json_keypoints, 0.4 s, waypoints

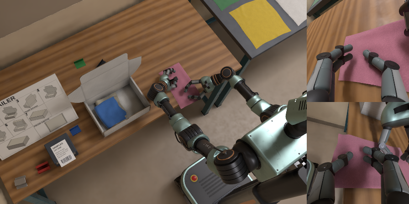R 512 7 822, 24 82 -53, 93 -3 37, 22, tips 0 -20 146, 12 19 146, -12 19 146. L 642 16 823, 31 -77 -56, -87 0 -49, 22, tips 0 20 145, 12 -19 146, -12 -19 146. Base. Camera 75 652 2476, 28 -25 -93, -56 -83 6
{"right": {"points": [483.4, -90.4, 885.1, 492.5, 7.9, 813.9, 531.0, 6.8, 829.3], "thumb": [0.0, -19.6, 145.6], "index": [11.5, 18.7, 146.3], "middle": [-11.5, 19.3, 146.2]}, "left": {"points": [604.7, 107.9, 890.7, 623.3, 15.7, 813.2, 660.2, 15.5, 833.7], "thumb": [0.0, 20.1, 145.0], "index": [11.5, -19.4, 146.4], "middle": [-11.5, -19.1, 146.2]}, "base": [0.0, 0.0, 0.000]}

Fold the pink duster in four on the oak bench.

{"right": {"points": [475.4, -98.4, 909.9, 476.6, 0.4, 834.0, 537.7, -2.1, 861.2], "thumb": [0.0, -32.5, 144.9], "index": [11.5, 29.7, 146.3], "middle": [-11.5, 30.3, 146.2]}, "left": {"points": [592.3, 115.5, 916.0, 601.2, 24.4, 830.9, 661.8, 24.2, 866.3], "thumb": [0.0, 36.0, 145.8], "index": [11.5, -30.4, 146.4], "middle": [-11.5, -30.1, 146.2]}, "base": [0.2, 0.2, 0.000]}
